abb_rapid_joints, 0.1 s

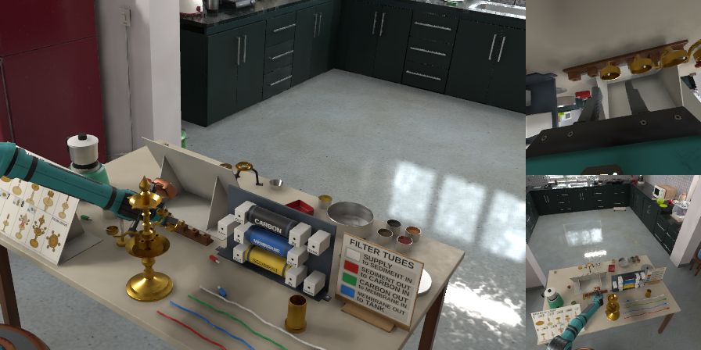R joints 14 -2 124 69 28 -89, 730 -69 91, 75 26 -60, -33 94 0, 42. Base. Camera -71 -1615 1173, 54 70 -46, 81 -59 5
MoveAbsJ [14.3,-2.1,123.5,69.3,28.1,-88.8], vmax, fine, tool0;
g_MoveTo 41.8;
Set_base [0.0,0.0,0.0];

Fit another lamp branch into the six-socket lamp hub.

MoveAbsJ [14.3,-2.1,123.6,69.7,28.1,-89.3], vmax, fine, tool0;
Set_base [0.0,0.1,0.0];
